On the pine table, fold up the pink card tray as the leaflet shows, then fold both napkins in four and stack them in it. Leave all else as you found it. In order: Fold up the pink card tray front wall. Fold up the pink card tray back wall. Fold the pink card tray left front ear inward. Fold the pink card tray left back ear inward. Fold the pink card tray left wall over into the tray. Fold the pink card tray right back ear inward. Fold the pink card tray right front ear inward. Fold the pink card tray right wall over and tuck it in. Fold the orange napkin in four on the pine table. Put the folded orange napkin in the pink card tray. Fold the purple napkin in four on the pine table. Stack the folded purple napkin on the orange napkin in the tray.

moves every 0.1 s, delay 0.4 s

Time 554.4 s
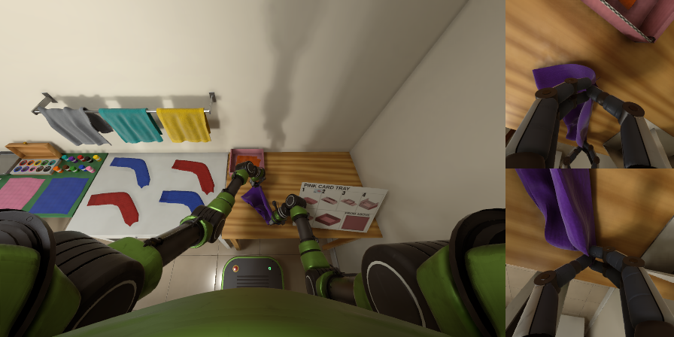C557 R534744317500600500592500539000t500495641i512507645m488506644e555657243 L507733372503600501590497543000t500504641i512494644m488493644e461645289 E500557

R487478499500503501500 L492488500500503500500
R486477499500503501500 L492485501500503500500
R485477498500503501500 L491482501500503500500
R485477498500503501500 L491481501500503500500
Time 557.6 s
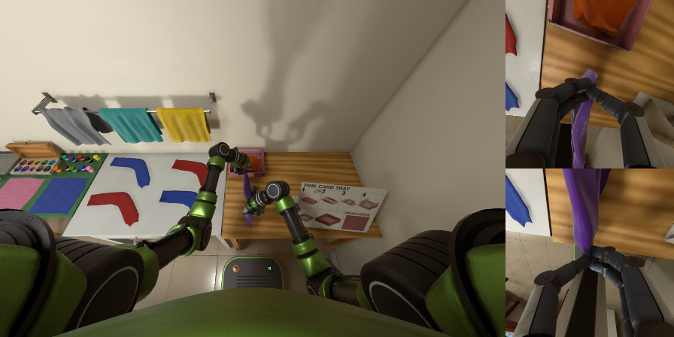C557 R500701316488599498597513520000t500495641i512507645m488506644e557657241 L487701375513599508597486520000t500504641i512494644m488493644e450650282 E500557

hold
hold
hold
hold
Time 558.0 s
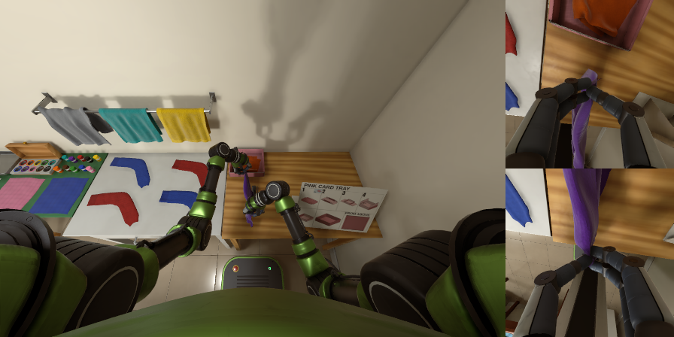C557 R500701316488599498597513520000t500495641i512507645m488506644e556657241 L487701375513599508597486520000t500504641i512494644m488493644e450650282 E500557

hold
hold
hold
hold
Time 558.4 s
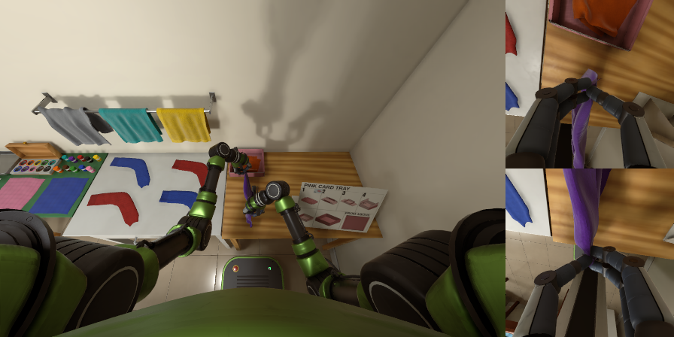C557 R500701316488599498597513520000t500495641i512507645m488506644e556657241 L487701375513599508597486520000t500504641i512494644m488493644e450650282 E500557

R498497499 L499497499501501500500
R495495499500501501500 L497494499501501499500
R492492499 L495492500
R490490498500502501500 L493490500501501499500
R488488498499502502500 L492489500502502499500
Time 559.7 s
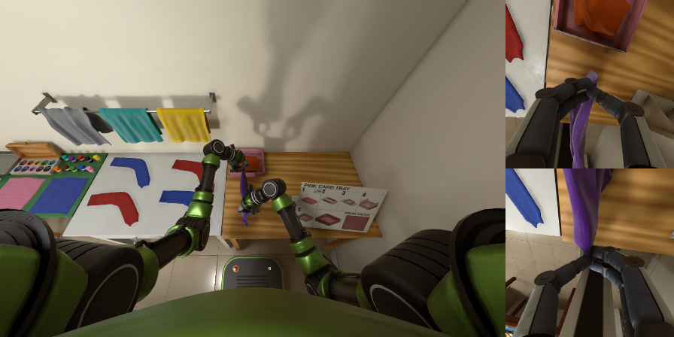C557 R493695316485599497597516517000t500495641i512507645m488506644e556657244 L483695376516598511597483516000t500504641i512494644m488493644e448650281 E500557

R482486499499502503500 L487486500502503498500
R482486499499503503500 L487487500502502498500
R482487498500503503500 L487487501502502498500
R483488498500503503500 L487487501502502498500
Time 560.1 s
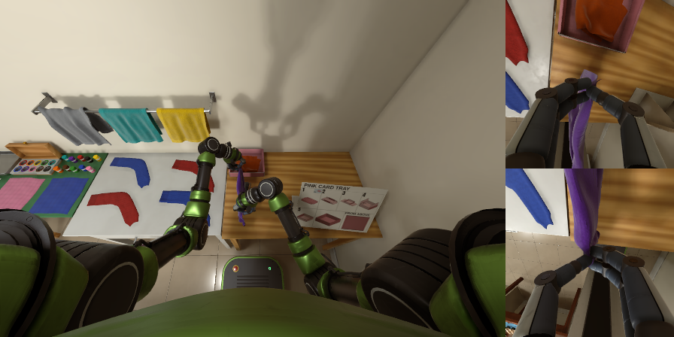C557 R488691316482598497597518514000t500495641i512507645m488506644e555657245 L479691377518598511597481514000t500504641i512494644m488493644e447650282 E500557

R483488498 L488487500502502498500
R484489499500502502500 L488488500502502498500
R484490498500502502500 L488490500
R485491498500502502500 L489491500501502498500
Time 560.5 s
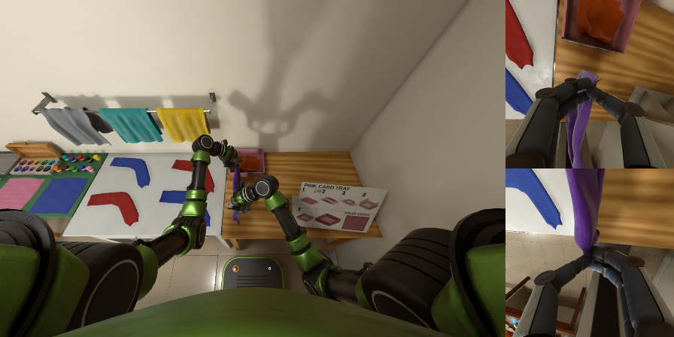C557 R482686316479598497597522511000t500495641i512507645m488506644e554657247 L475687377520597513597478511000t500504641i512494644m488493644e445650282 E500557

R487491498500502502500 L490491500
R488492499500502502500 L491492500501502499500
R490493499 L493493499501501499500
R493495499 L495495499501501499500
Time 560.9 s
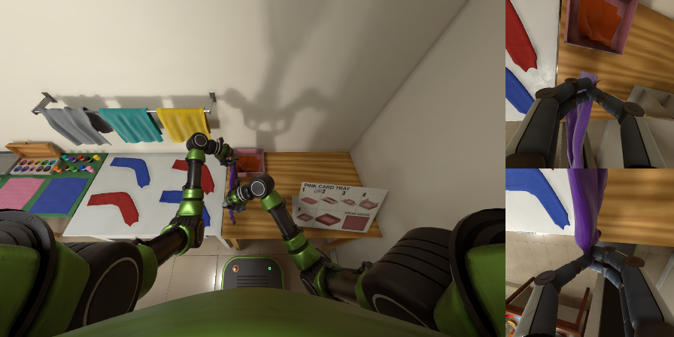C557 R477683316477597498597524509000t500495641i512507645m488506644e553657249 L471683377523596515597476509000t500504641i512494644m488493644e444650283 E500557

L497497499
hold
hold
hold
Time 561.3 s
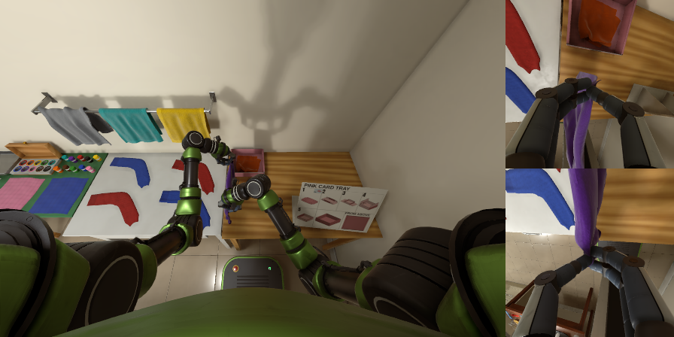C557 R473681315475597498596525507000t500495641i512507645m488506644e552657250 L468681378524596515596474507000t500504641i512494644m488493644e442649283 E500557

hold
hold
hold
L501499498
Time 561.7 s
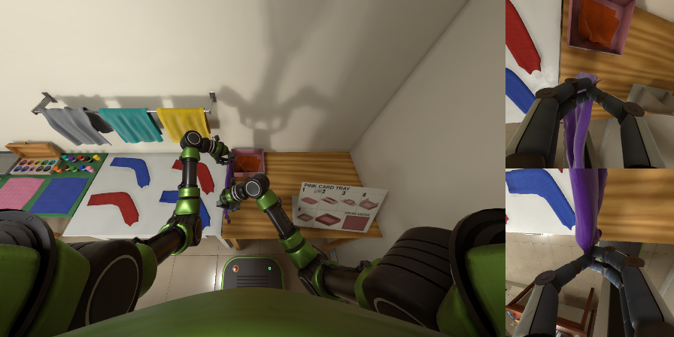C557 R472680315474597498596526507000t500495641i512507645m488506644e552657250 L467681378525596515596474506000t500504641i512494644m488493644e442649283 E500557

hold
hold
L501499499
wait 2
R504500500 L503499500500499500500
R508499501501499499500 L505499501500498501500
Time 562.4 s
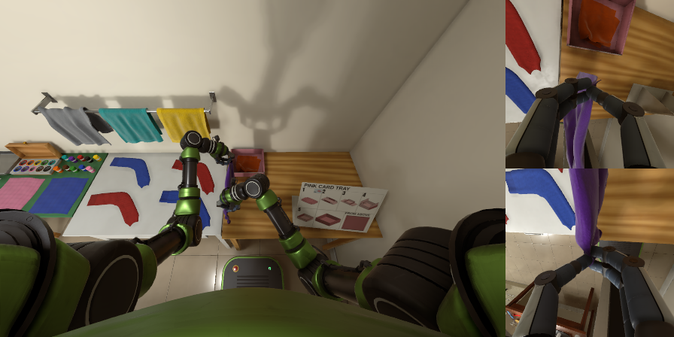C557 R472680315474597498596526507000t500495641i512507645m488506644e552657250 L468680378525596515596474506000t500504641i512494644m488493644e442649283 E500557

R513499502502499498500 L507499501500497501500
R515499503503499497500 L507499502500496501500
R517499503503499496500 L508499502500496501500
R518499503503499496500 L509498503499496501500
R519498504503499495500 L510498503499495502500
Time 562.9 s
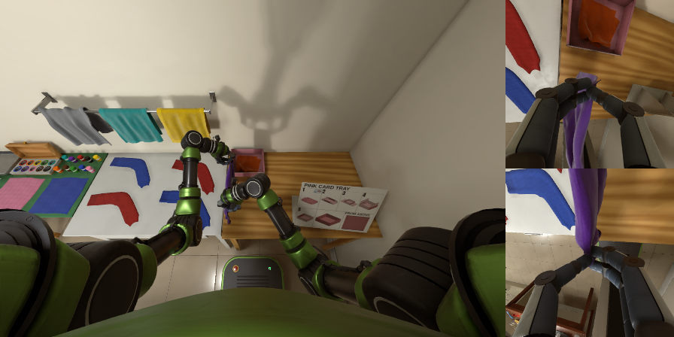C557 R474680316475597499597525507000t500495641i512507645m488506644e552657250 L469680378524596516596474508000t500504641i512494644m488493644e443649283 E500557

R521499504503498495500 L510498503499495502500
R522499505504498495500 L511499503499495502500
R523499505504498495500 L511499503499495501500
R523499505504498495500 L512499503499494501500
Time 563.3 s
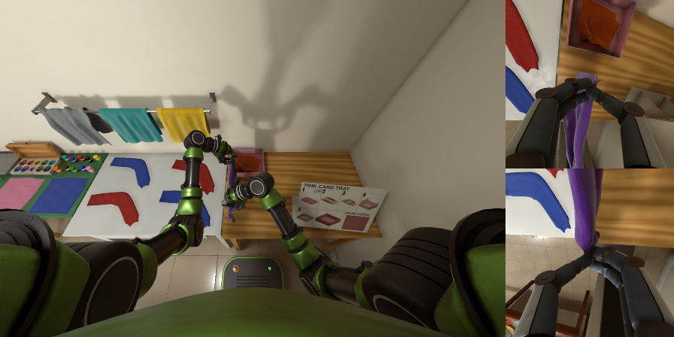C557 R479680317479598502597521509000t500495641i512507645m488506644e553657249 L471680379522596516596476513000t500504641i512494644m488493644e444649284 E500557

R524499505504498495500 L512499504500494501500
R525499506504498494500 L512499504500494502500
R525499506504498494500 L513499504499494502500
R526499507505498494500 L513499503499494502500
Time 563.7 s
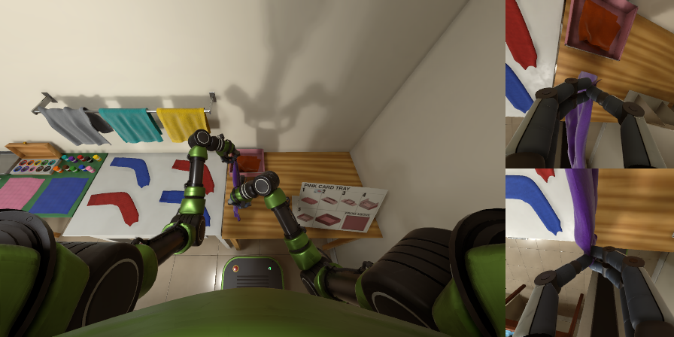C557 R486680319484599505598515512000t500495641i512507645m488506644e553657248 L474680381520597516596478518000t500504641i512494644m488493644e445649284 E500557

R526499507505498494500 L514499504499493502500
R527499507505498494500 L514499504499493502500
R526500507505498494500 L514498504499493502500
R527500507505498494500 L514499503499494502500
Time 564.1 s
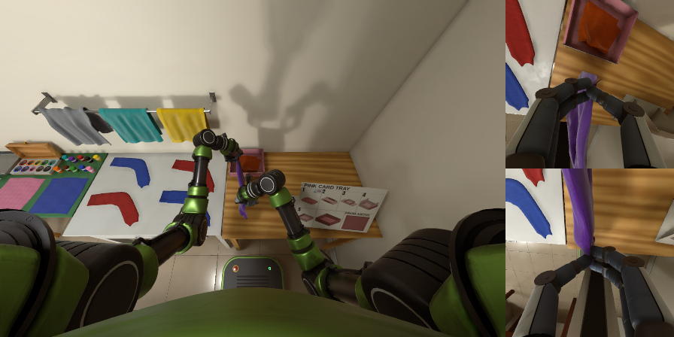C557 R493680321490599509599509514000t500495641i512507645m488506644e554657247 L478680382517597516595479524000t500504641i512494644m488493644e446649284 E500557

R526500508505498494500 L513499503499494501500
R527500508504498494500 L513499503498494501500
R526500508505498494500 L513499503498493501500
R526500508505498494500 L513499503498493501500
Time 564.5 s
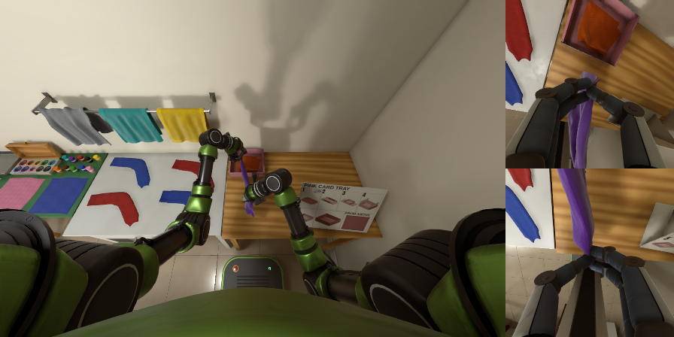C557 R503680324496599515598501517000t500495641i512507645m488506644e555657246 L482680384513598516593482532000t500504641i512494644m488494644e449648285 E500557

R525500508505497495500 L514500503498493502500
R525500508504497495500 L513500503498494501500
R524500507504497495500 L513500503498494502500
R524500507504498495500 L512500503499494501500
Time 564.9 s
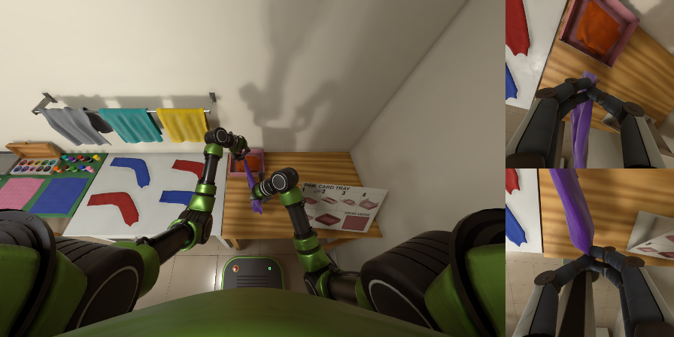C557 R511680327502598520598494519000t500495641i512507645m488506644e555657245 L486680385511598514591484539000t500504641i512494644m488494644e451648287 E500557

R523501507505498495500 L512500502499494501500
R522501507505498495500 L511501501498495501500
R520501507504498495500 L511500501498495501500
R519501507504498495500 L510500502498495501500
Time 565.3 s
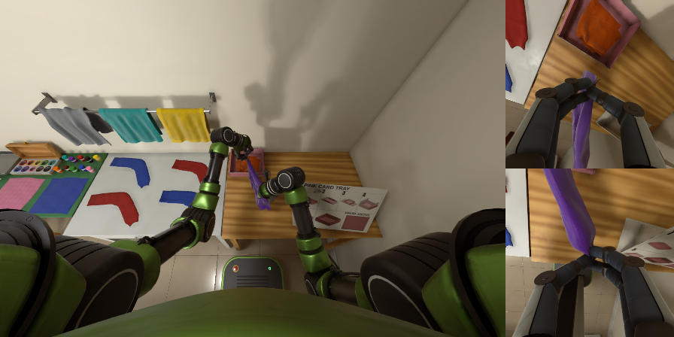C557 R519680330506597524597488522000t500495641i512507645m488506644e555657244 L491680386508599513588487546000t500504641i512494644m488494644e453647288 E500557

R518501507504498496500 L510500502499495501500
R517501506503498496500 L510500502499496501500
R516500505503498497500 L509500501499496501500
R515500505503499497500 L508500501499496501500
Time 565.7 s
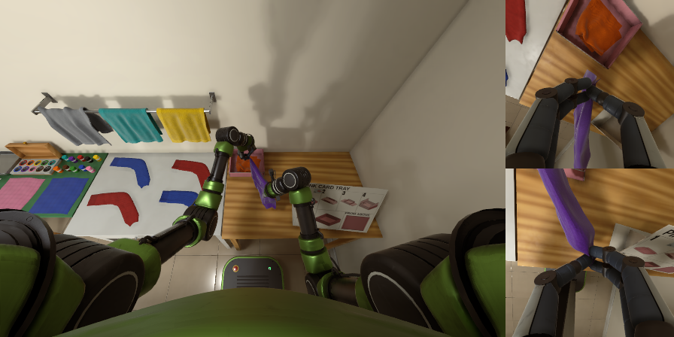C557 R526681333511595529596482523000t500495641i512507645m488506644e555657243 L494681387506599511585489551000t500504641i512494644m488494644e455646290 E500557

R513500504503499497500 L506500500
R509500503 L505500500499498500500
hold
hold
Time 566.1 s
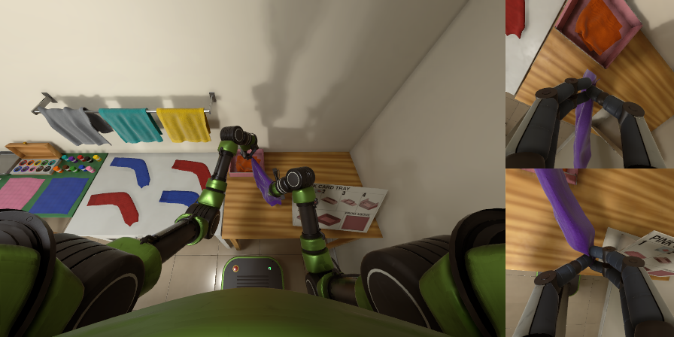C557 R531681335513594532594478525000t500495641i512507645m488506644e555657242 L497681388505599510583490555000t500504641i512494644m488494644e457645291 E500557

hold
hold
hold
hold
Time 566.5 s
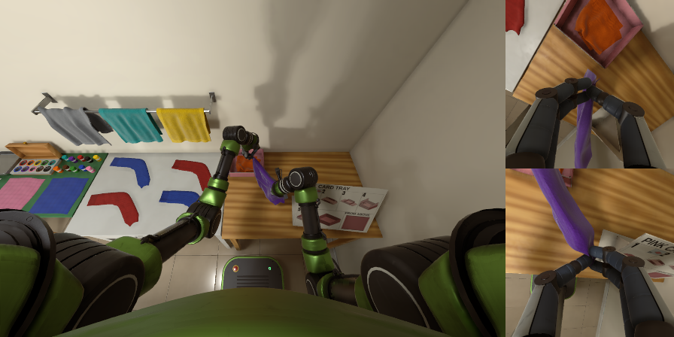C557 R534681336515593534594476525000t500495641i512507645m488506644e555657242 L498681388504599509582491557000t500504641i512494644m488494644e457644292 E500557

R499499498 L499499498
L498499498
hold
R499499499
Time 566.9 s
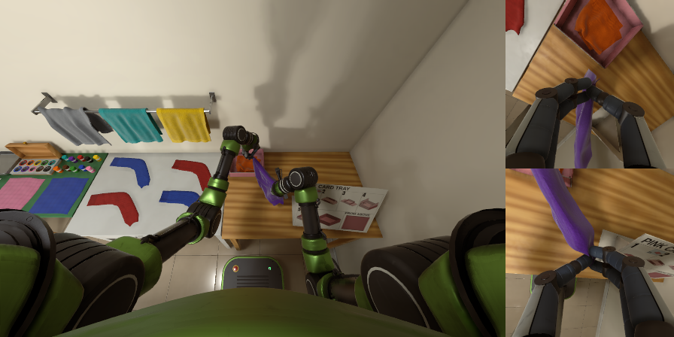C557 R534681336515593534594476525000t500495641i512507645m488506644e555657242 L498681388505599509582491557000t500504641i512494644m488494644e457644291 E500557

hold
hold
hold
hold
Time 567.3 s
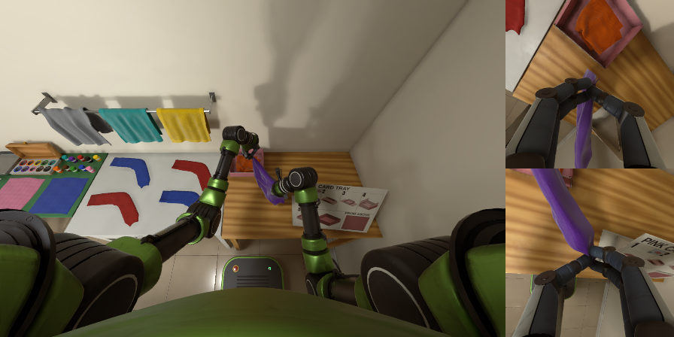C557 R534681336515593534594476525000t500495641i512507645m488506644e555657242 L498681388505599509582491557000t500504641i512494644m488494644e457644291 E500557

hold
hold
R498502497499499501500 L498501498
R496504496 L495503496500500501500
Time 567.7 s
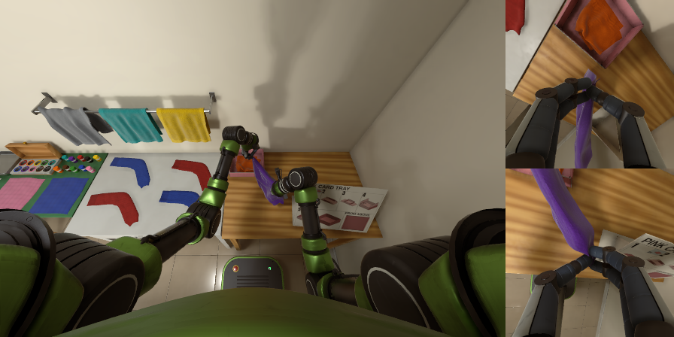C557 R534681336515593534594476525000t500495641i512507645m488506644e555657242 L498681388505599509582491557000t500504641i512494644m488494644e457644291 E500557

R494506494498499502500 L493505495
R492506494498499502500 L492507494499500501500
R491507493498498502500 L491508493
R491508492498498502500 L491509492
